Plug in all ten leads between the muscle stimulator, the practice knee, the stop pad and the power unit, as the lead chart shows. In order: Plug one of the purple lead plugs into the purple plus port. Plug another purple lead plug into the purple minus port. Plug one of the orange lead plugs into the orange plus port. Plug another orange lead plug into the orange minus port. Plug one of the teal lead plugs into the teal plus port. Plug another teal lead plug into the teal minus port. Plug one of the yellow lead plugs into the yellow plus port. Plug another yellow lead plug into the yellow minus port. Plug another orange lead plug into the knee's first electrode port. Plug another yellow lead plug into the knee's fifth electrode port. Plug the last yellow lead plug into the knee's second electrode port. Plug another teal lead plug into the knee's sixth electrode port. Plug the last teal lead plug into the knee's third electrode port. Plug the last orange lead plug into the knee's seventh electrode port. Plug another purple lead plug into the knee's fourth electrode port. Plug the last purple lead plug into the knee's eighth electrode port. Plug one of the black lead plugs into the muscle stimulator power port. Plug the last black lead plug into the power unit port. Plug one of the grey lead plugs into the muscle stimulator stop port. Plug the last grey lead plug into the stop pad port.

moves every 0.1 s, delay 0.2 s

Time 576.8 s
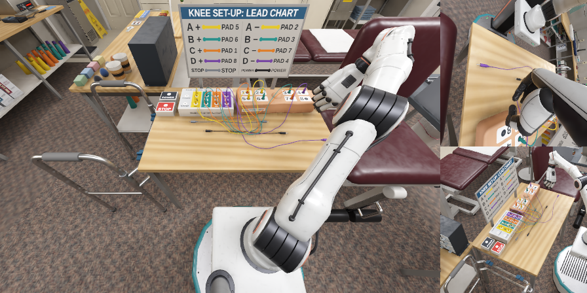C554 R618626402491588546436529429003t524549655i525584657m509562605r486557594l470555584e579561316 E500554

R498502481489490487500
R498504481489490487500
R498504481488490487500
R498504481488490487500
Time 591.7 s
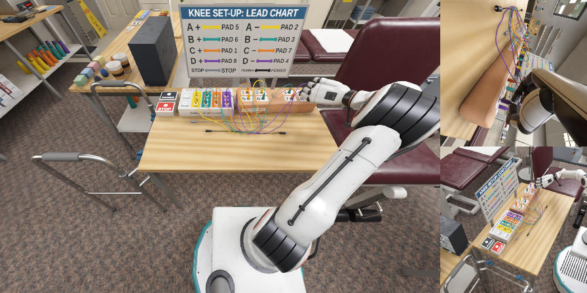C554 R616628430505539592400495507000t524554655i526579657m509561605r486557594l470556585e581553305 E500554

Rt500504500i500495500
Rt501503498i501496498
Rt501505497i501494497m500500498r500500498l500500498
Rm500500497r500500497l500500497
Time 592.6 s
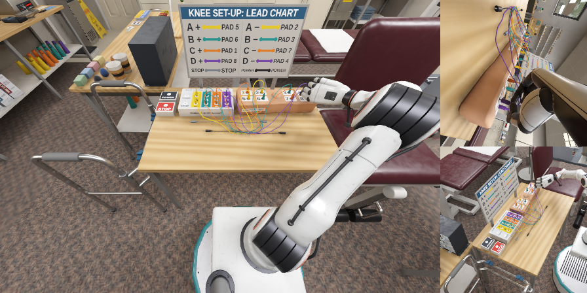C554 R616628430505539592400495507000t524556655i526575658m509562601r486558590l470556581e581553305 E500554

R499501499t501509496i502491495m500500498l500500498
R499503498
R499506498t501510495m500500498r500500498
R499508498t502511495i502490494l500500499
R500510498
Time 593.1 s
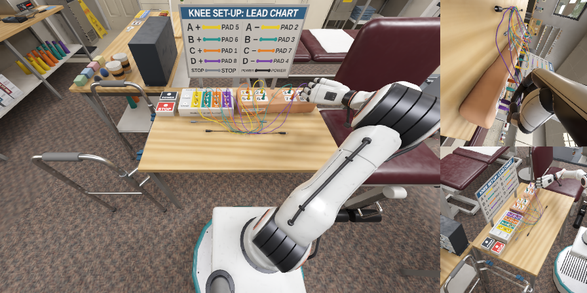C554 R616628430505539592400495507000t523556655i527575658m509562598r486558587l470557579e581553305 E500554

R500511498t503512494i502488493m500501499r500501499l501501499
R500512499
R499508500
R499508501t503513493i503486492m500500498r499501498l500500499
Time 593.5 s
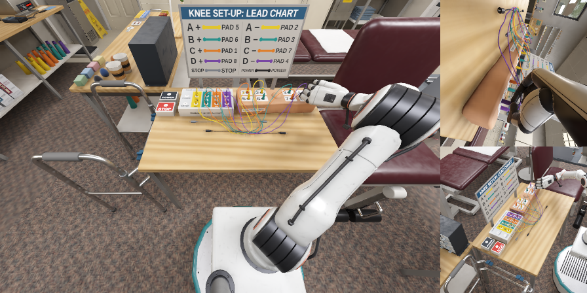C554 R616630429505539592400495507000t523556655i526576658m509562597r486558586l469557578e581553306 E500554

R499509500
Rt504514492m500500498l500500498
Rt503515492i502485491r500500499
hold
Rt503516491i502484490m500500499r500501499
R500511499499500500500
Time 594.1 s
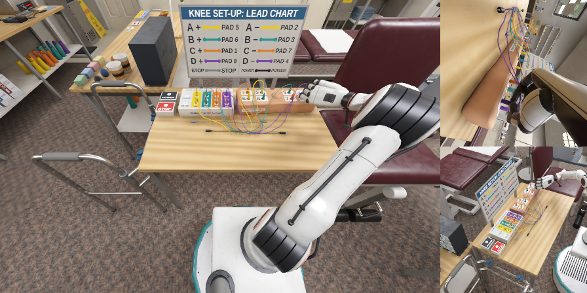C554 R616630430505539592400495507000t524556655i528576658m509563594r486559584l469558576e582554306 E500554

Rt503518490i502483489m500500498r500501498l501501499
hold
Rt504518490i504482489m500501498l500501499
hold
R499506500t504517491i504483490m500500501
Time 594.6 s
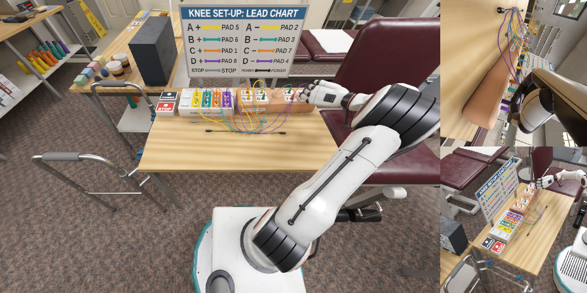C554 R616630429505539592400494508000t523556655i526576658m509563592r486560582l469558575e582554306 E500554

R499502500t503508495i502493494m500498505r500498504l501499502
R499498495t502497499i500504498m500496508r500498505l501496505
R498494487t502493500i499508499m499501508r500497510l501497509
R498489477t502492500i499509500m499501506
R498483470t500494501i499506501m500502505r500499506l501500505
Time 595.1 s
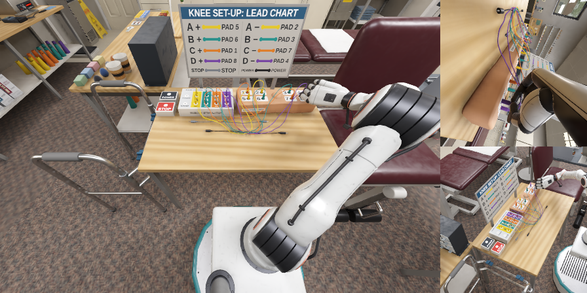C554 R616630429505540592400494508000t523556655i526577657m509561596r486558585l469557577e581553305 E500554

R499484463t500498500m500500503
R498489458m500500503
R499495457i500499500
R499500460t500501500m500500502
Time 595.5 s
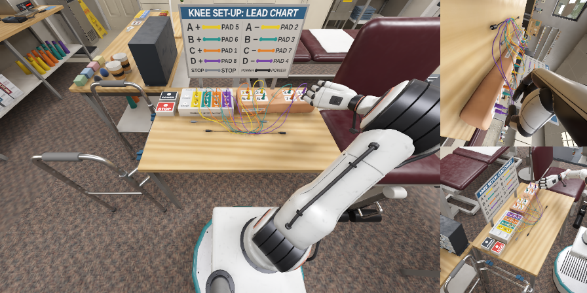C554 R615624416505539592400495508004t525549655i525585657m509562603r486557593l470555584e577546297 E500554

R499504469
R499507480
R500507489
hold
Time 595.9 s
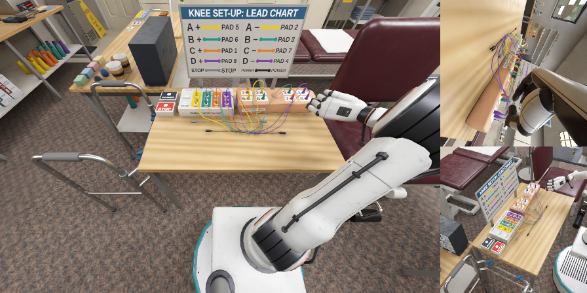C554 R615624400505539592400495508003t525549655i525585657m509562605r486557593l470555584e574541289 E500554

hold
hold
hold
hold
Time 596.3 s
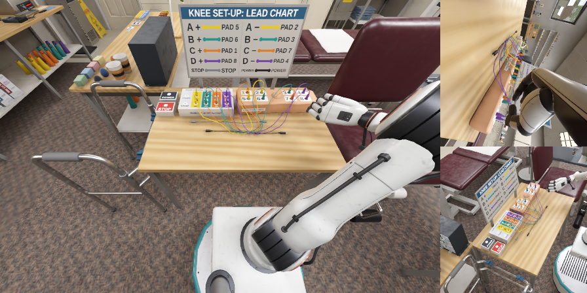C554 R615626397505539592400494508002t525549655i525584657m509562605r486557593l470555584e574541288 E500554

R499499499
R499495499e500495500
R499490499e500489500
R499485500e500485500
R499481500e500482500
